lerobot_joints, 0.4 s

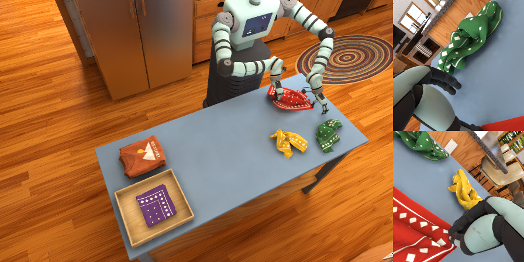R joints 74 43 -72 110 75 -107 127, 500 -85 949, 0 1 -100, 98 -18 -1, 0, tips 13 39 101, 17 45 104, 4 46 104. L joints 78 40 -93 75 53 -62 109, 635 169 857, 12 3 -99, -97 -20 -12, 64, tips 13 -2 104, 18 -78 105, 3 -78 105. Torso joints 279. Base. Camera 1203 -996 2098, -50 27 -82, 45 89 3
{"right_j1.pos": 74.1, "right_j2.pos": 43.0, "right_j3.pos": -72.2, "right_j4.pos": 109.8, "right_j5.pos": 74.7, "right_j6.pos": -106.6, "right_j7.pos": 126.9, "right_grip.pos": 0, "right_thumb_x.pos": 12.6, "right_thumb_y.pos": 38.8, "right_thumb_z.pos": 101.4, "right_index_x.pos": 16.8, "right_index_y.pos": 44.7, "right_index_z.pos": 103.7, "right_middle_x.pos": 3.7, "right_middle_y.pos": 46.4, "right_middle_z.pos": 104.0, "left_j1.pos": 78.1, "left_j2.pos": 40.0, "left_j3.pos": -93.3, "left_j4.pos": 75.3, "left_j5.pos": 53.3, "left_j6.pos": -62.1, "left_j7.pos": 109.2, "left_grip.pos": 79, "left_thumb_x.pos": 13.1, "left_thumb_y.pos": -1.6, "left_thumb_z.pos": 104.0, "left_index_x.pos": 18.0, "left_index_y.pos": -77.9, "left_index_z.pos": 105.2, "left_middle_x.pos": 3.4, "left_middle_y.pos": -78.0, "left_middle_z.pos": 105.4, "t1.pos": 279.1, "forward.pos": 0.0, "left.pos": 0.0, "turn_left.pos": 0.0}

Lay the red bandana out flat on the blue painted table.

{"right_j1.pos": 74.1, "right_j2.pos": 43.0, "right_j3.pos": -72.2, "right_j4.pos": 109.8, "right_j5.pos": 74.7, "right_j6.pos": -106.6, "right_j7.pos": 126.9, "right_grip.pos": 0, "right_thumb_x.pos": 14.6, "right_thumb_y.pos": 49.3, "right_thumb_z.pos": 96.6, "right_index_x.pos": 16.6, "right_index_y.pos": 35.8, "right_index_z.pos": 99.7, "right_middle_x.pos": 3.3, "right_middle_y.pos": 43.0, "right_middle_z.pos": 102.7, "left_j1.pos": 78.3, "left_j2.pos": 40.3, "left_j3.pos": -93.2, "left_j4.pos": 75.8, "left_j5.pos": 53.3, "left_j6.pos": -62.5, "left_j7.pos": 109.3, "left_grip.pos": 56, "left_thumb_x.pos": 13.2, "left_thumb_y.pos": -12.8, "left_thumb_z.pos": 104.4, "left_index_x.pos": 18.1, "left_index_y.pos": -66.7, "left_index_z.pos": 105.2, "left_middle_x.pos": 3.4, "left_middle_y.pos": -67.9, "left_middle_z.pos": 105.4, "t1.pos": 279.1, "forward.pos": 0.0, "left.pos": 0.1, "turn_left.pos": 0.0}
